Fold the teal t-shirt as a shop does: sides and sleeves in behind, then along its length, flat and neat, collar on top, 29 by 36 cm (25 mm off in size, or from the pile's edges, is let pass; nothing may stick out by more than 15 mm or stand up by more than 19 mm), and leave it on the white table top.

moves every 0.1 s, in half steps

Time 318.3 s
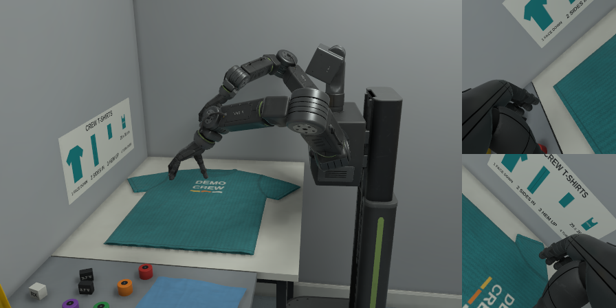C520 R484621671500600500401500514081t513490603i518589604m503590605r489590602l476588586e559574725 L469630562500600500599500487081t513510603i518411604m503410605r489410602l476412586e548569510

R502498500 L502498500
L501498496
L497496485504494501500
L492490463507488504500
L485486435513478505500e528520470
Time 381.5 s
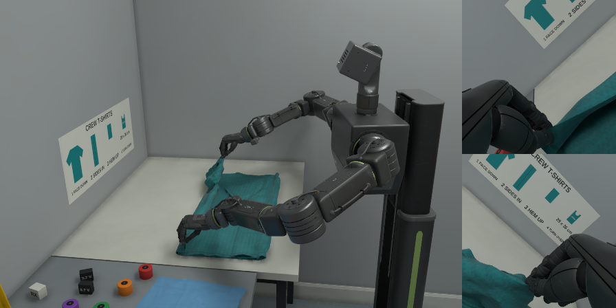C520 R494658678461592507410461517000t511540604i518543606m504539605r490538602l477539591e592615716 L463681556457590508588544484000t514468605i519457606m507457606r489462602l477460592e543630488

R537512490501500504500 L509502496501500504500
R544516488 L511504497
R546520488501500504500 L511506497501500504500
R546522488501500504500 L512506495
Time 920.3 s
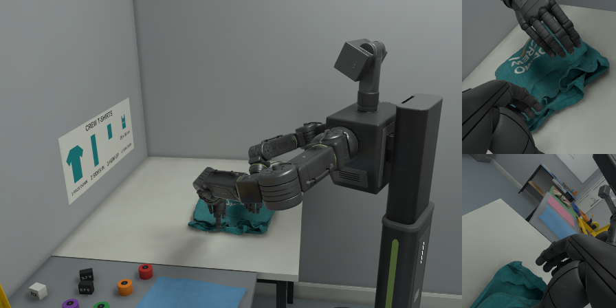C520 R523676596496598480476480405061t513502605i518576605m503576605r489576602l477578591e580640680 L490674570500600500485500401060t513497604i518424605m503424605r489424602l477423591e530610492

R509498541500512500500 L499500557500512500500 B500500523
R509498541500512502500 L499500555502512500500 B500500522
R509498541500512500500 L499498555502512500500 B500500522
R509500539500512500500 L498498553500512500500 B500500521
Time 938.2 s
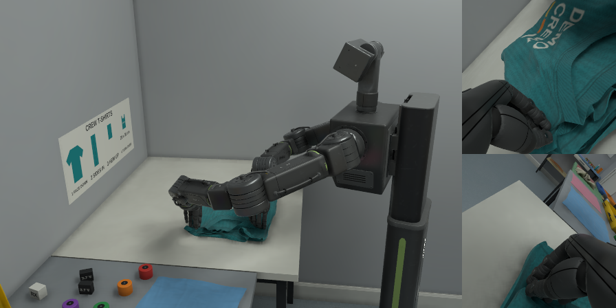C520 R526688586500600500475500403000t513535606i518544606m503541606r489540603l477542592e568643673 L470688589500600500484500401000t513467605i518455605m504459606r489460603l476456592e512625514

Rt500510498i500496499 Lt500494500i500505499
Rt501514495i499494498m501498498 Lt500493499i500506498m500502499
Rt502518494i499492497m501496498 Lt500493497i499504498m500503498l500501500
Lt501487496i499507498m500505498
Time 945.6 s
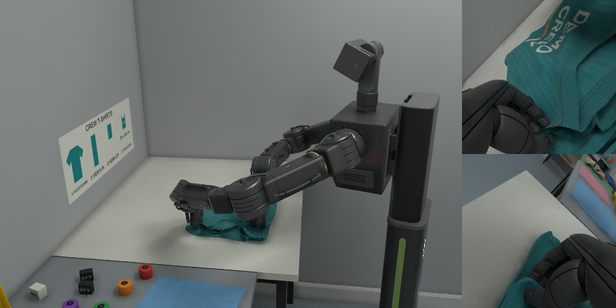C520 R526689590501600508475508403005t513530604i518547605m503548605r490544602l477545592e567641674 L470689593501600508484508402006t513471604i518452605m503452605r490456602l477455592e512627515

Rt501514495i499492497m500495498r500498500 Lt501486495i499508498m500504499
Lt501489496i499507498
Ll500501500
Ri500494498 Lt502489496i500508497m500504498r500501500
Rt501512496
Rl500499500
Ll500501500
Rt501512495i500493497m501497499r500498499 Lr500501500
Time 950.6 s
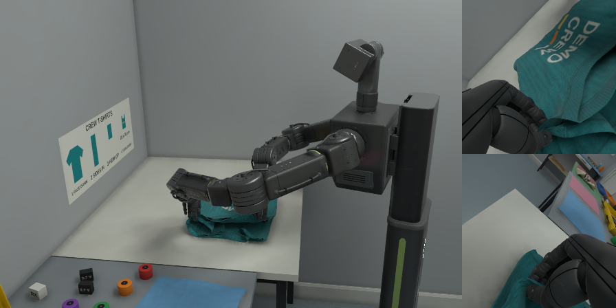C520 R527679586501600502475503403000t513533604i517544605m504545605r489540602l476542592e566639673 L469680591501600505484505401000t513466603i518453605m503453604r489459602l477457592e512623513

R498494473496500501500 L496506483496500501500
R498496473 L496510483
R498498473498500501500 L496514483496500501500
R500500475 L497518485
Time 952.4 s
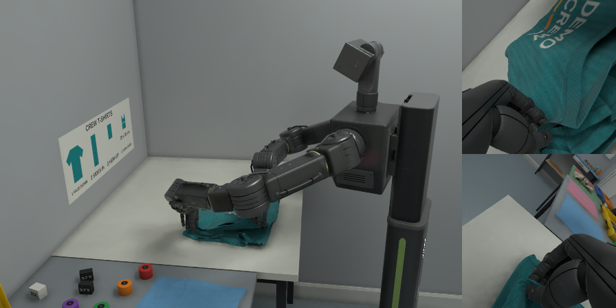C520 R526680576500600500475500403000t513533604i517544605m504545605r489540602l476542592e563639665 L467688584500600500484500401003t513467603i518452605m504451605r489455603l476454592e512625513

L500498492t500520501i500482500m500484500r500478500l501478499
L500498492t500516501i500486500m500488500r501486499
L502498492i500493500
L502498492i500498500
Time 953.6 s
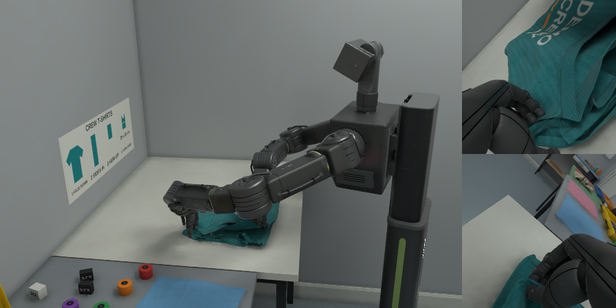C520 R526680576500600500475500403000t513533604i517544605m504545605r489540602l476542592e563639666 L466688581500600500484500401040t513487604i518434605m503435605r490434602l477432591e513625511

hold
hold
hold
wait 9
L502484500
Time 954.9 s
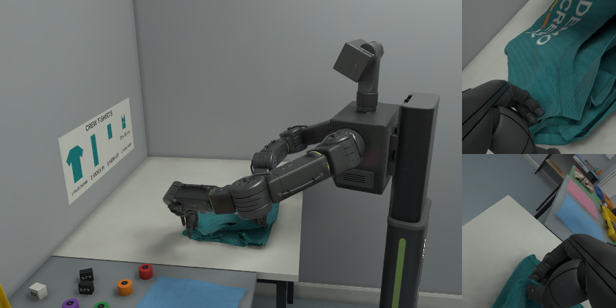C520 R526680576500600500475500403000t513533604i517544605m504545605r489540602l476542592e563639666 L466688580500600500484500401040t513487604i518434605m503435605r490434602l477432591e514625511

L502470500
L502452500
L504446501500498500500
L503452503500486500500e503476488
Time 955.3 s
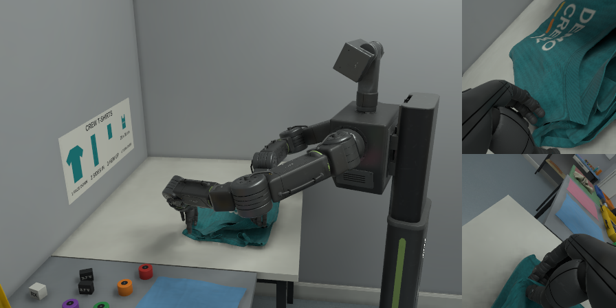C520 R526680576500600500475500403000t513533604i517544605m504545605r489540602l476542592e563639666 L466683580500600500484500401040t513487604i518434605m503435605r490434602l477432591e514623509

L501466506500472500500
L499476512500462500500
L496484518500458500500
L494486525500456500500
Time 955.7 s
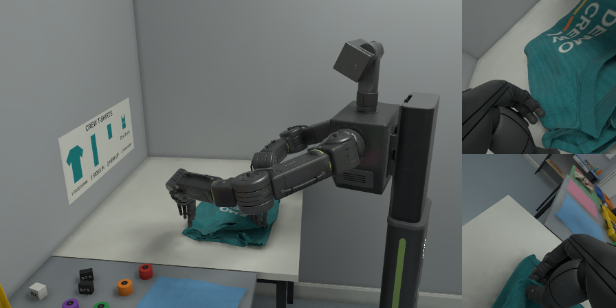C520 R526680576500600500475500403000t513533604i517544605m504545605r489540602l476542592e563639666 L466678581500600500501500400040t513487604i518434605m503435605r490434602l477432591e515620507

L493488529500456500500
L493490531502456500500
L494492534502456500500
L494494532502454500500
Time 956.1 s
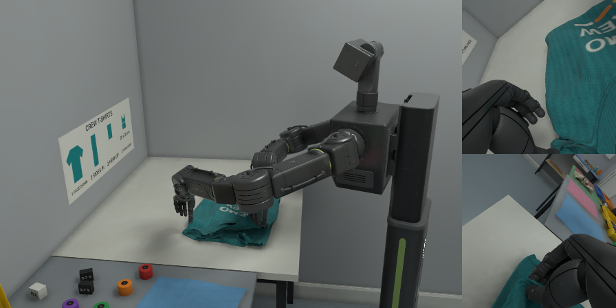C520 R526680576500600500475500403000t513533603i517544605m504545605r489540602l476542592e563639666 L464677586500600500526500403040t513487604i518434605m503435605r490434602l477432591e515619507

L494494532500454500500
L495494528500454500500
L498496526500456502500
L499498520500456502500
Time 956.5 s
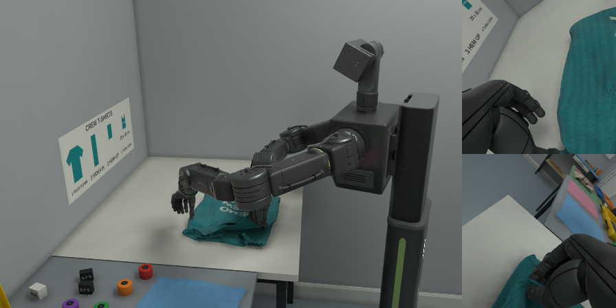C520 R526680576500600500475500403000t513533603i517544605m504545605r489540602l476542592e563639666 L463676590500600500549500413040t513487604i518434605m503435605r490434602l477432591e514618509

L502500517500456500500e493494511
L503502513500454500500
L503502513502454500500
L503506513501454502500
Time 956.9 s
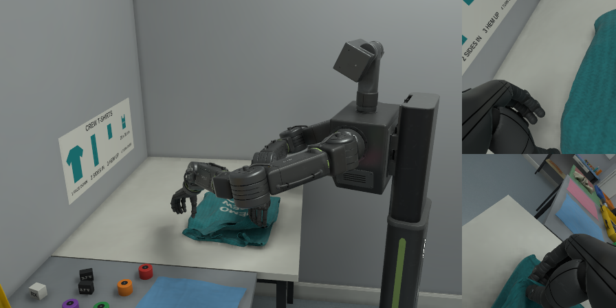C520 R526680576500600500475500403000t513533604i517544605m504545605r489540602l476542592e563639665 L462677593501600500569499427040t513487604i518434605m503435605r490434602l477432591e512617511

L502506511501456502500
L502508509500460500500
L502508507500464500500
L503506505500470500500
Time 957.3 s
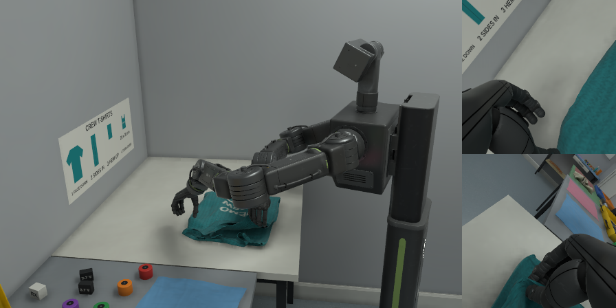C520 R526680576500600500475500403000t513533604i517544605m504545605r489540602l476542592e563639665 L462678594500600500583500445040t513487604i518434605m503435605r490434602l477432591e511619513

L503506503500478500500
L503502503500486500500
hold
hold
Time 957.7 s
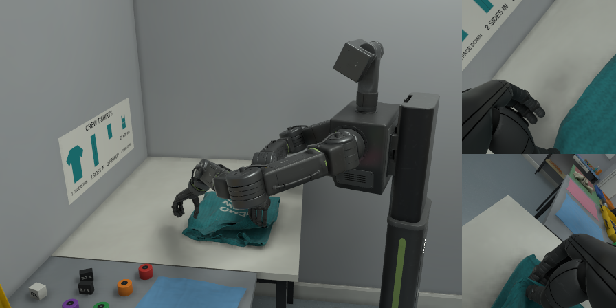C520 R526680576500600500475500403000t513533603i517544605m504545605r489540602l476542592e563639665 L462679594500600500589500454040t513487604i518434605m503435605r490434602l477432591e511620514

hold
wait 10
L502502500
L503506505498500500500
L502510507499500498500
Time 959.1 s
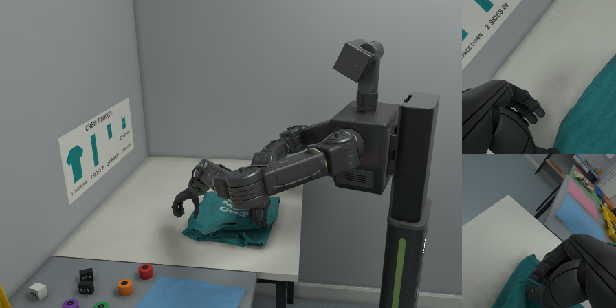C520 R526680576500600500475500403000t513533603i517544605m504545605r489540602l476542592e563639665 L462679595500600500589500454040t513487604i518434605m503435605r490434602l477432591e511620515

L502514511
L503520511497500495500
L503524511
L504528509497500495500
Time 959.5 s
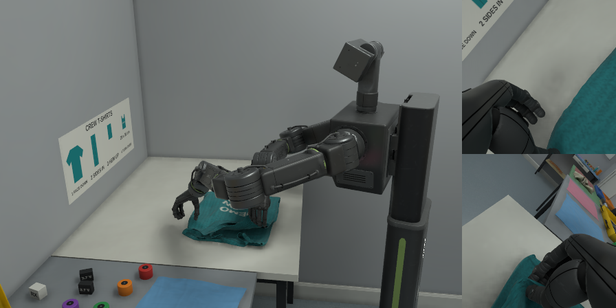C520 R526680576500600500475500403000t513533603i517544605m504545605r489540602l476542592e563639665 L462683596503600499589497454040t513487604i518434605m503435605r490434602l477432591e510621517

L502528507
L501526502499500498500
L501524502
L502518500e495500511
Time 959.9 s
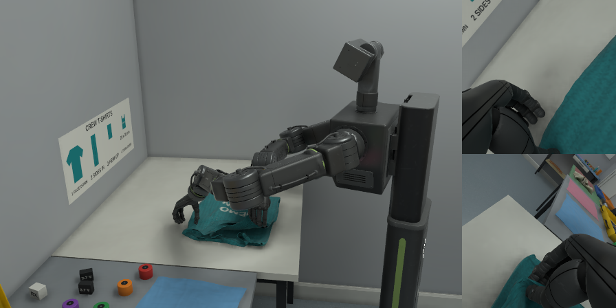C520 R526680576500600500475500403000t513533603i517544605m504545605r489540602l476542592e563639665 L462687597504600498589495454040t513487604i518434605m503435605r490434602l477432591e509623519

L504514501e496498509
Le499502504
hold
L502500500
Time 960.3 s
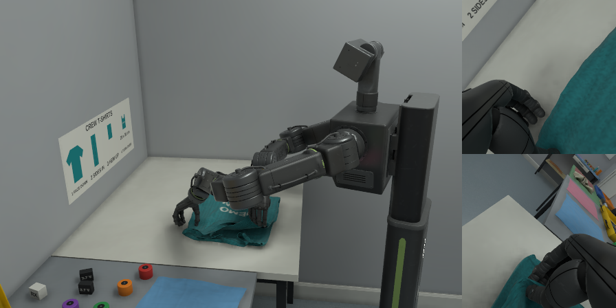C520 R526680576500600500475500403000t513533603i517544605m504545605r489540602l476542592e563639665 L462689597504600498589495454040t513487604i518434605m503435605r490434602l477432591e509623519

hold
Lt500499500
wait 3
Lt500500501
hold
Lt500496500i500504500m500504500r500504500l500505500
L505498497t500490500i500510500m500509500r500510500l500511500
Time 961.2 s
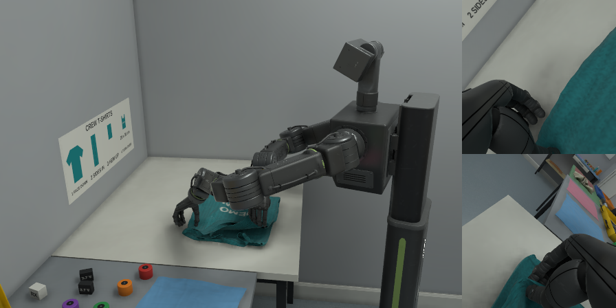C520 R526680576500600500475500403000t513533603i517544605m504545605r489540602l476542592e563639665 L462689597505600498589495454037t513486605i518436605m503437605r490436602l477435591e509623519

L509498496498500500500t500497499i500502500m500501500r500506500l500506500
L509498496t500492499i500503500m500501500r500505500l500505500
L511500497499500498500t500497500i500504500m500503500r500503500l500502500
L511500497t500497500r500505500l500504500
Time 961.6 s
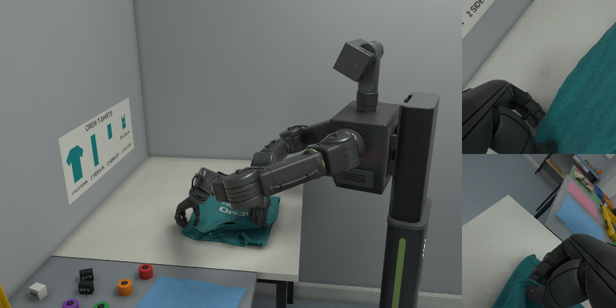C520 R526680576500600500475500403000t513533603i517544605m504545605r489540602l476542592e563639665 L464689596505600497589494454025t513479604i518442606m503441605r490443602l477442592e509623519

L511498497t500497500i500506500m500505500
L512498495499500498500t500499500i500501500m501500500r500503500l500503500
L512498495t500494499i500504499m500501500r500504500l500504500
L511498497t501488497i500506498m500503499l500504500
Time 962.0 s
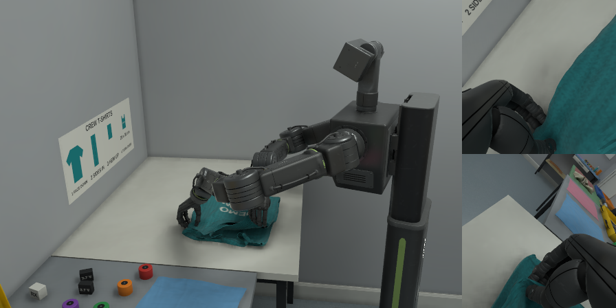C520 R526680576500600500475500403000t513533603i517544605m504545605r489540602l476542592e563639665 L465689595506600497588493454017t513475604i518447605m504443605r490448602l477446592e509623518

L511498497t501486496i500508498m500504499
Lt501488496m500504499r500502500l500502500
Li500505499r500502500l500502500
Lt500496499i499503499m500502500r500502500l500502500
